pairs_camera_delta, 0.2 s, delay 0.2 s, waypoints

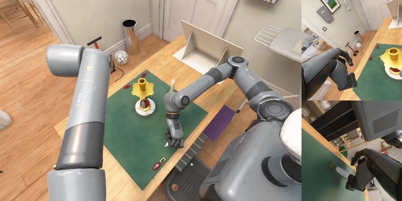R 100 213 714, -32 77 54, 43 63 -65, 16, tips 17 24 107, 26 69 109, 6 44 75, -13 40 67. L -197 -79 549, 3 52 85, 27 82 -51, 10, tips 17 -28 108, 26 -65 109, 6 -44 75, -13 -40 66. Camera 762, -3 -54 -84

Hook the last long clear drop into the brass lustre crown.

R: position x=-2 y=+6 z=+14 rotation rx=-0.3 ry=-1.8 rz=-2.0 grip=+1 thumb thumb_x=+0 thumb_y=+0 thumb_z=+0 index index_x=+0 index_y=+0 index_z=+0 middle middle_x=+0 middle_y=+0 middle_z=+0 ring ring_x=+0 ring_y=+0 ring_z=-1 | L: position x=+0 y=+0 z=+0 grip=+1 thumb thumb_x=+0 thumb_y=+0 thumb_z=+0 index index_x=+0 index_y=+0 index_z=+0 middle middle_x=+0 middle_y=+0 middle_z=-1 ring ring_x=+0 ring_y=+0 ring_z=+0
